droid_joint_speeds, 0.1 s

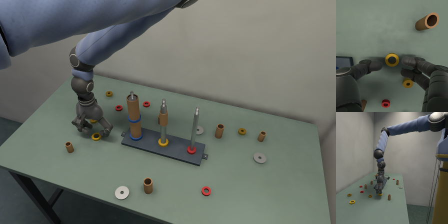R joints 27 89 -73 116 -47 -19 80, 376 -609 36, 1 1 -100, 87 49 1, 43, tips 0 -33 159, 15 32 161, -15 32 160. Torso joints 847. Base. Camera -330 -358 859, 51 -49 -71, -68 -74 2

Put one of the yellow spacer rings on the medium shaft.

[-0.07, -0.08, -0.04, -0.12, 0.11, -0.02, -0.08, 0.72, 0.000, 0.000, 0.000, 0.000, 0.000, 0.000, 0.000, 0.000, 0.000, -0.001, 0.000, 0.000, 0.00]
